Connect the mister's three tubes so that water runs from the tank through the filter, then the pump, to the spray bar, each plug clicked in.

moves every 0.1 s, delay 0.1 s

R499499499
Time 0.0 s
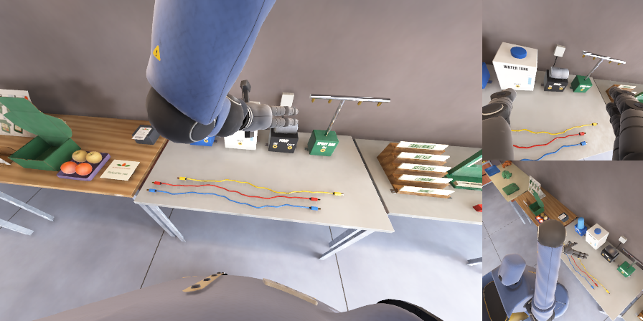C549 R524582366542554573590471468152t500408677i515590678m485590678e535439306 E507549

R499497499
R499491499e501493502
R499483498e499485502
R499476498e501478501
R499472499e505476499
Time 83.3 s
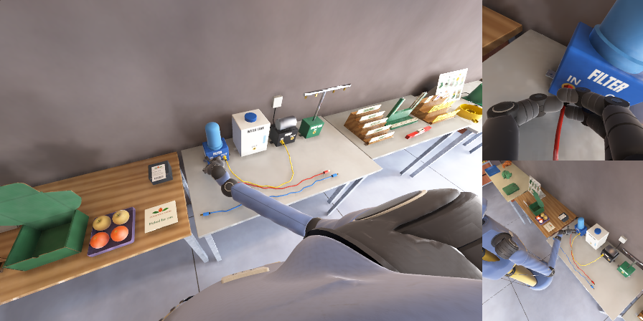C549 R459711427473561574580471553000t500489657i515501657m485514660e584682309 E476549

R495498513
R496497512
R497497508
R499497503e502499503
R502497497e506499500
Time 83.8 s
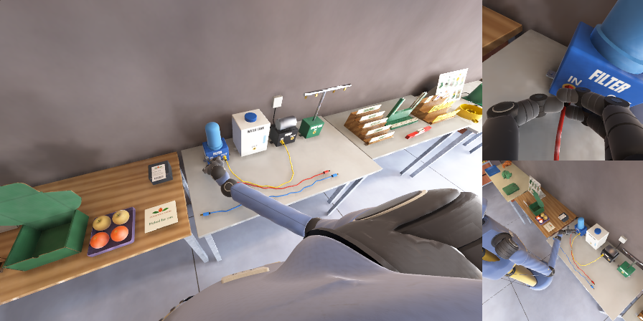C549 R458711426473561575580471553000t500490656i515500656m485514661e584682308 E476549

R504497492e508499497
R503497492
Rt500512493i500495498m500486493
Ri500494497m500486492
hold
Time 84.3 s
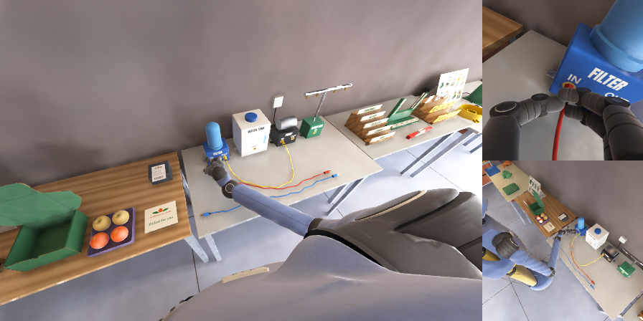C549 R460711424472560575580471553000t500492658i515502657m485513662e587681307 E476549

hold
R501499495t500504495i500501499m500492494
R502499494t500491499i500512501m500504497
Rt500483500i500517501m500513497
R501498495t500482502i500522503m500515499
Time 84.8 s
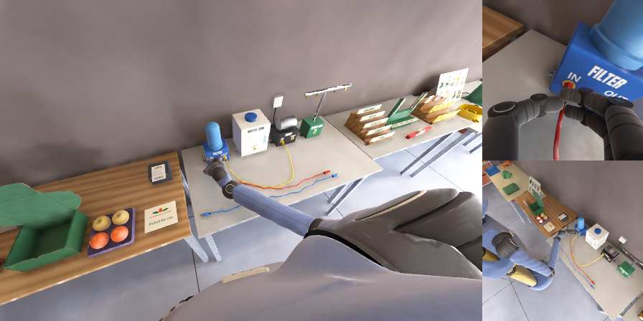C549 R460711423472560575580471553001t500488657i515508658m485514660e587681307 E476549

Rt500488501m500511500
R500498497t500495501m500504501
R503492495i500503500
R509484492t500499500
R519478490500501500500
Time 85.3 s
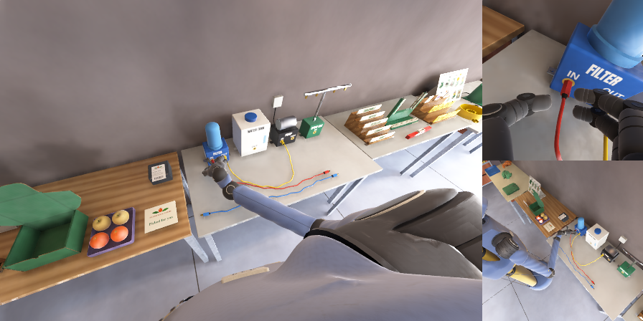C549 R462709422472560575580471553032t500472659i515526660m485527660e588681306 E476549

R530477489500502500500e527494496
R540479489500505500500e533491496
R546481491500508500500e533489497
R549485492500509500500e532489497
R551488493501510500500e532488497
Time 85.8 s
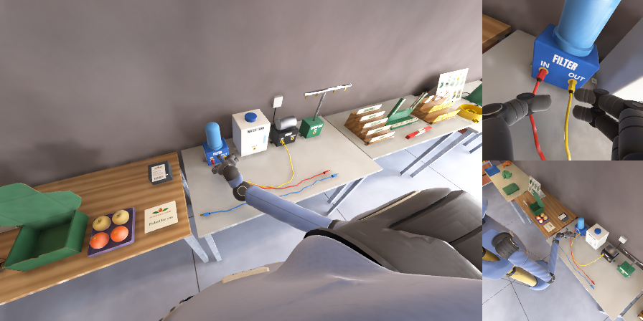C549 R481698417478561577584472546032t500472658i515526660m485527660e602678304 E476549

R552490494501510500500e530488498
R552491494501510499500e529487498
R553493495500511499500e526487497
R553495496500511499500e524487496
R553495497501511499500e523489495
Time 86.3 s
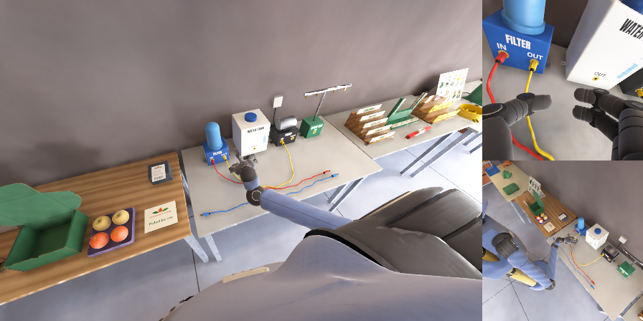C549 R509694414491560579591472531032t500472658i515526660m485527660e619671301 E476549

R553496497501512499500e522490495
R553497497501512500500e520490494
R553499497500512500500e518490493
R554499497500513499500e517491493
R554499498500513499500e513494490
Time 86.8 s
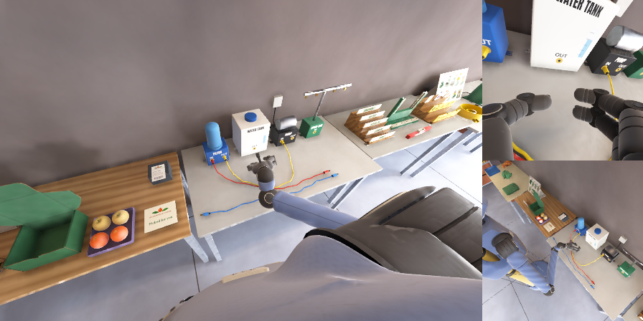C549 R537692412506560580595473513032t500472658i515526660m485527660e632664297 E476549

R553500499501513499500e501507473
R553501498501513499500e486522454
R554502497501514499500e473530445
R554503498501515499500e467531449
R554504499501515499500e465527457
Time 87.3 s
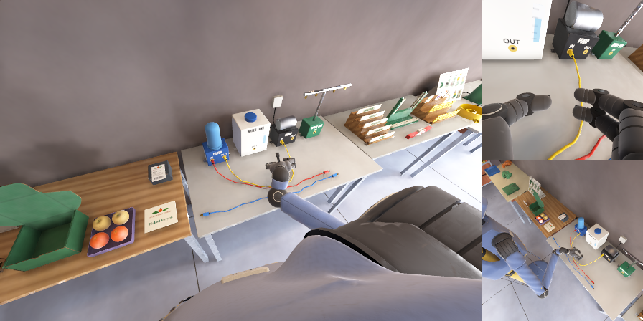C549 R565693412524560577596473492032t500472658i515526660m485527660e631669280 E476549

R554504499501515499500e457528460
R555505498501516499500e453526468
R554506498501517499500e450524477
R553507499501517499500e447522486
R553508500501518499500e435524492
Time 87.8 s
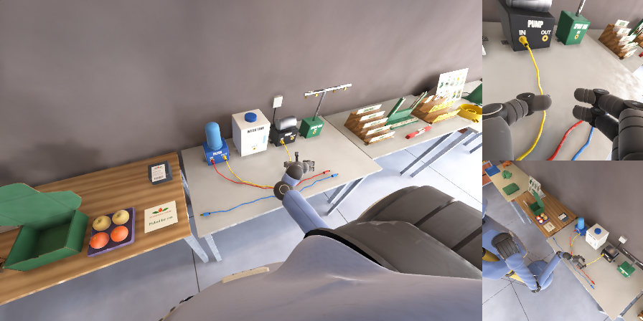C549 R594696412543560568590473466032t500472658i515526660m485527660e611682262 E476549

R553509500501519499500e423524501
R551511499501520499500e416520512
R547513499501521499500e425514524
R543514500501521499500e430507534
R538514501500521499500e432502542
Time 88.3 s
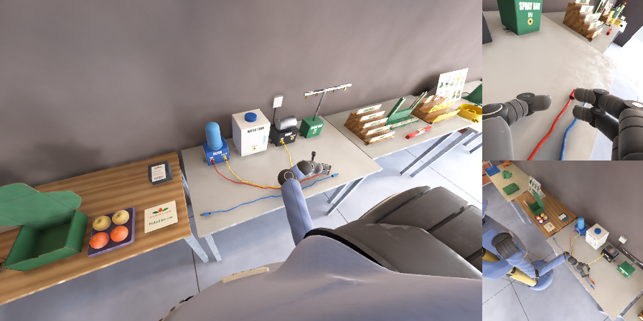C549 R620701412561559553577474441032t500472658i515526660m485527660e575692264 E476549

R532515501500520499500e436497546
R523514501500517499500e447495543
R515512501500514499500e458493536
R510510501500509499500e472494525
R507510501500504500500e484496514
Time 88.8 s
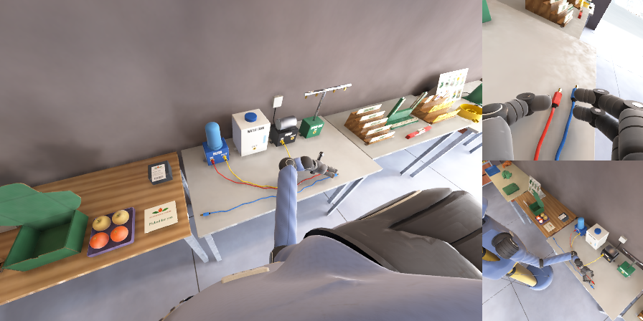C549 R636708412574559532555474421032t500472658i515526660m485527660e547691284 E476549

R504507500500502500500e492498506
hold
hold
hold
hold
hold
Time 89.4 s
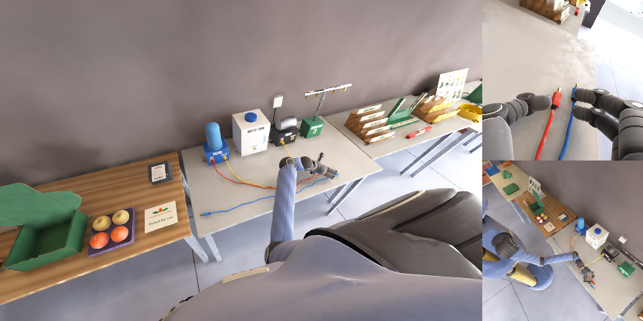C549 R638712413576559529552474418032t500472658i515526660m485527660e542690287 E476549

R499497500
hold
hold
hold
R502502501t500501500m500499500
R504505503t500504499i500497499m500496499
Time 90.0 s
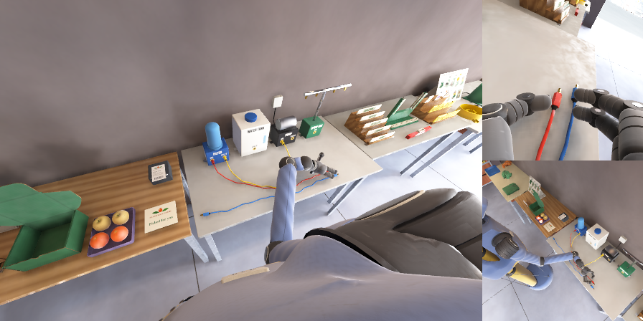C549 R638711413576559529552474418032t500472658i515526660m485527660e542690288 E476549

R505508504t500504500i500497500m500496500
R505510503501500500500t500503499i500497499m500497499
R504511503t500507497i500494498m500494497
R503511502t500499500i500499500m500499500
R502509501t500503499i500497499m500496499
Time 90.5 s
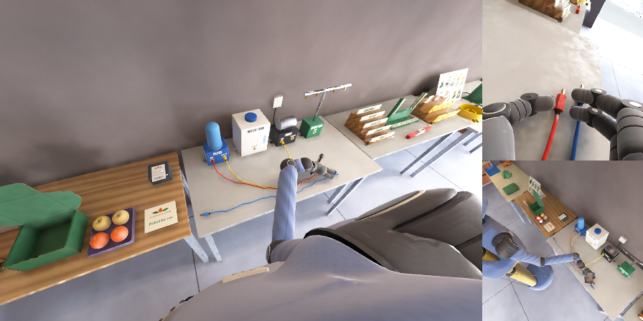C549 R640717416576559529551474418022t500477657i515522659m485522659e544690288 E476549

R502507500t500498502i500501501m500501501
R501504499t500501500i500498500m500499500
R500502499t500499501i500501501m500502501
Rt500499501i500501501
R500499498
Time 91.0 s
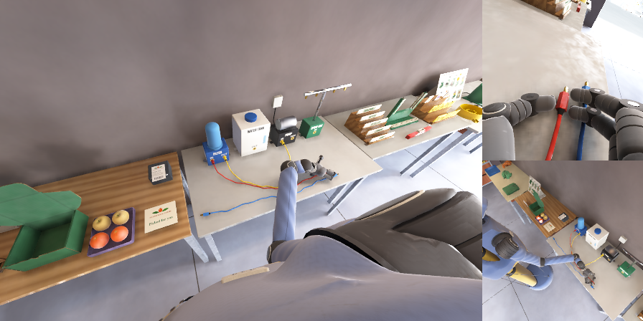C549 R641721416576558529551475418020t500478657i515521659m485521659e545690288 E476549

Rm500501501
Rt500498501
Rt500504501i500496500m500497501
Rt500505500i500495500m500495500
Rt500505500i500495500m500495500
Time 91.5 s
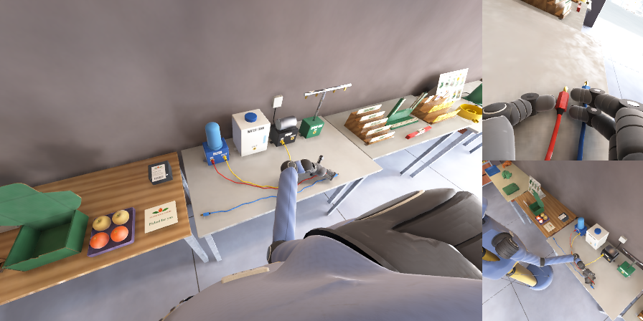C549 R641721416575559529552475418021t500478659i515521660m485521660e545690288 E476549

Rt500504500i500495500m500494500
Rt500503500i500495500
Rt500503500i500495500m500494499
Rt500499500i500495500m500497499
Ri500495500m500499499
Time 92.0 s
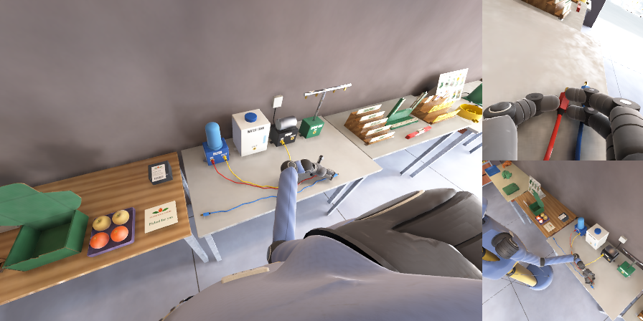C549 R642720416576559529551474418008t500484659i515512660m485517661e545690288 E476549

Ri500495500
Ri500495500
Ri500495500
Rt500501500i500500499
Rt500508496i500496497m500494497
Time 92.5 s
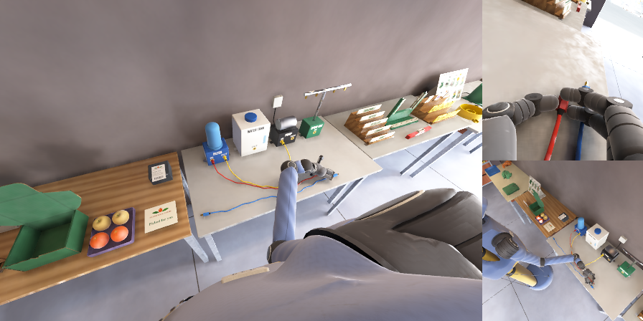C549 R642721416576559529551474418006t500482659i515505660m485517660e545690288 E476549

Rt500514492i500492494m500489494
Rt500516490i500489493m500485493
hold
R499498499t500515490i500494497m500483492
R499492499t500515491
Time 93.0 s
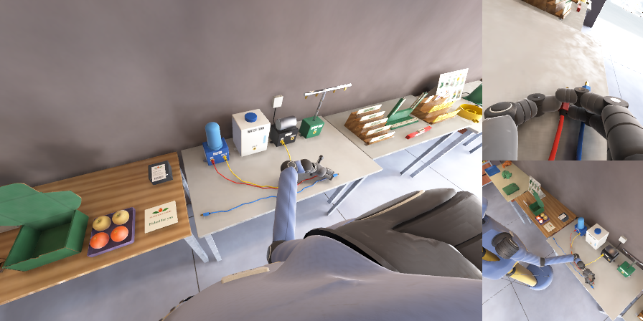C549 R641721416576559529552474418000t500486658i515499655m485519661e545690288 E476549

R497484499500499500500t500514492i500495498m500483492
R491474500500497500500t500511494i500497499m500486494e500500500
R483469500500495500500t500507496i500500501m500488495e498501497
R472466502500491500500t500506496m500489495
R462468503500487500500t500508494i500499499m500488494
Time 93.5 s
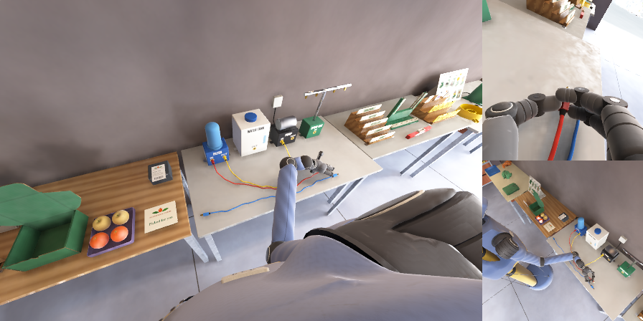C549 R636710417574559534556475421000t500487659i515499657m485519662e544690287 E476549

R456472504500485500500t500510493i500497498m500487494
R453478505499484500500t500512492i500496497m500485493
R451483506499483500500t500513491i500495497m500484492e495502478
R450486506500483500500t500515490i500494496m500483491e499503475
R449490506500482500500i500493496m500482491
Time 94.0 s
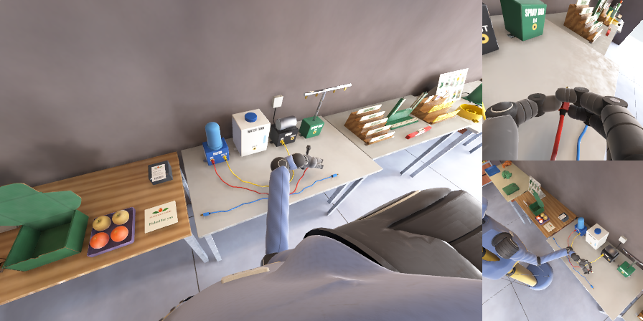C549 R612698420561560552576474441000t500487659i515499657m485519662e538691278 E476549

R449492506500481500500t500516489m500481490
R450494507500481500500
R450497507500481501500i500493495m500480490
R451499508500481501500
R453500508500480500500
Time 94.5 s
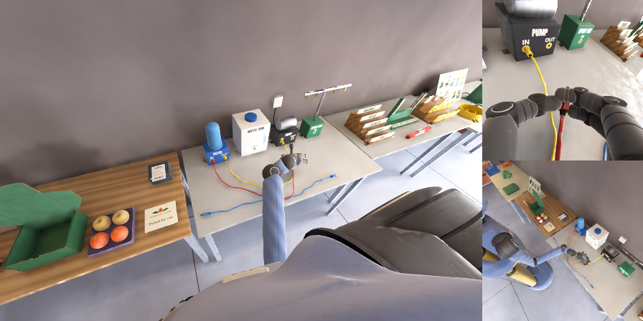C549 R585695425541560569591474469000t500488659i515498657m485519662e537692266 E476549

R455502508500480500500
R457504508499480501500
R459505509500480501500
R460506509500480501500
R462508508500480501500
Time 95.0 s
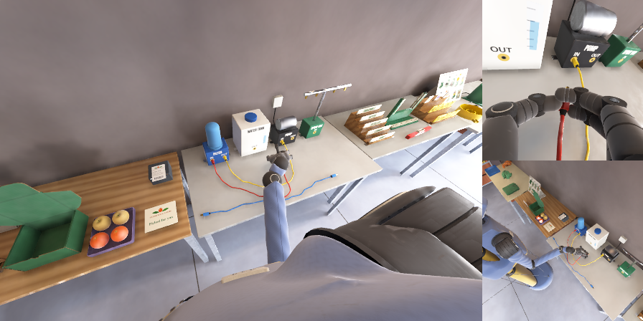C549 R561697431516561577596473502000t500488659i515498657m485519662e542693258 E476549

R464508509500480501500
R467510510499480502500
R469511512499480502500
R471514513500480501500
R474514513500480501500
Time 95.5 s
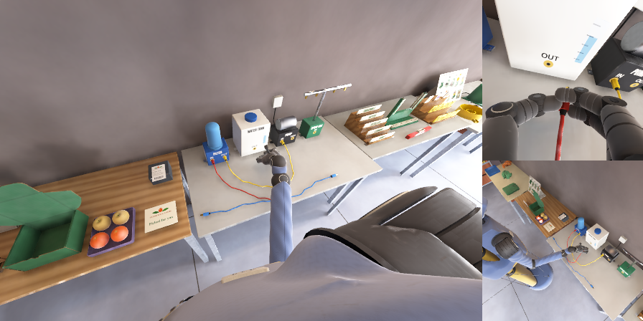C549 R543703437488563577590474535000t500488659i515498657m485519662e541693260 E476549

R478514514499485502500
R483513515499490502500
R488509514t500515490i500494496m500481490
R493504513i500493496
R496501507i500494496
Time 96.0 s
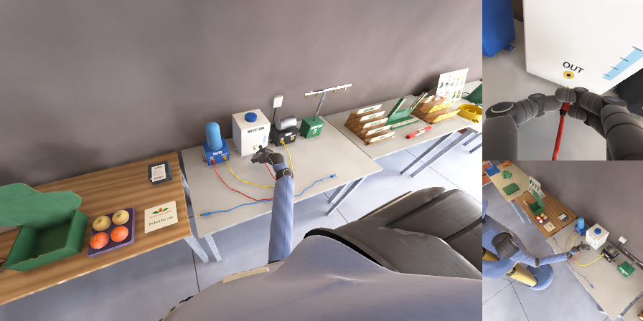C549 R533709445473563573582475551000t500487659i515498657m485519662e540692271 E476549

Rt500511493i500496498m500484492
Rt500508495i500499499m500487494
Rt500507496
hold
R498499501t500508495i500499499m500488494
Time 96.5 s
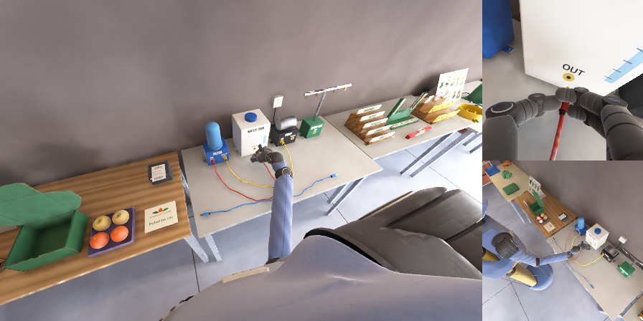C549 R532710446473563573582475552000t500487659i515499657m485518662e540692273 E476549

R496500504501500500500
R495500506502501500500
R495499506502502501500
R495498506502502501500
R495498505502502500500
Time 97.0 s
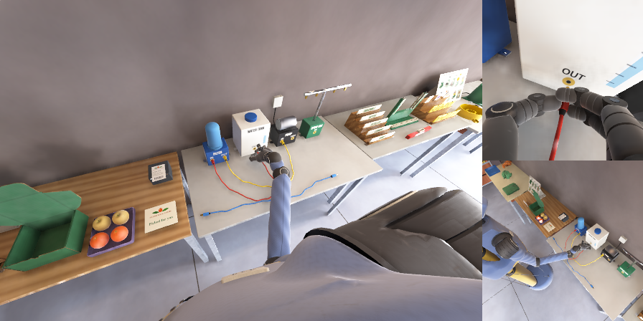C549 R531710449474561575583475550000t500487659i515499657m485518662e539692274 E476549

R497499505
R498499504
R498498504
R497498503
hold
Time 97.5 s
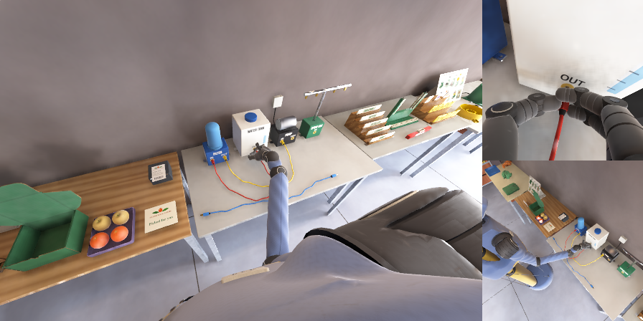C549 R529710452475560576584474548000t500487659i515499657m485518662e539692275 E476549

R499499501t500509494i500498499
R499499501t500511493i500497498m500486493
R498498502t500509494i500498499m500488494
R498498502t500511493i500497498m500486493
R498498502t500512492i500496497m500485493
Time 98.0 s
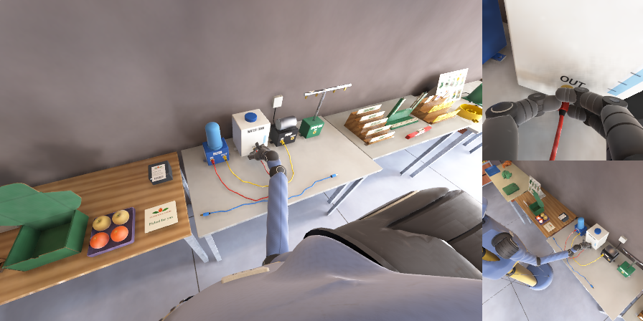C549 R529710453475560576584474548000t500487659i515499657m485518662e539691276 E476549

R498498503t500514491i500494497m500484492
R497498504t500515490i500493496m500482491
Rt500517488i500493495m500481490
hold
Ri500493495
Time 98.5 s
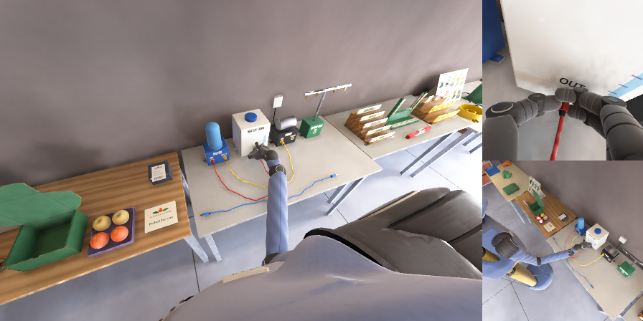C549 R528710454475560576584474548000t500487659i515498657m485518662e539691277 E476549

hold
Rt500513492i500495496m500485493
R499498500t500504498i500498499m500495498
Rt500499500i500501500m500501500
R499498499t500498500i500502500m500502500
R499498498t500496500i500504500m500504500
R500498497t500495500i500505500m500505500
R502497495500499500500t500493500i500516501m500507499
